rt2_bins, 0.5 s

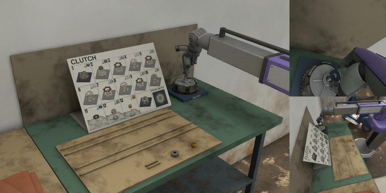R 882 38 112, 0 1 -100, 93 -38 -1, 7, tips 15 28 122, 16 68 122, 7 32 70, -8 29 65, -17 31 57. Base. Camera -258 863 656, 80 -42 -44, -46 -89 1

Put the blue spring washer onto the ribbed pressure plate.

0 128 127 122 129 130 128 255 128 128 128 128 128 128 128 128 128 128 128 128 128 128 128 128 128 128
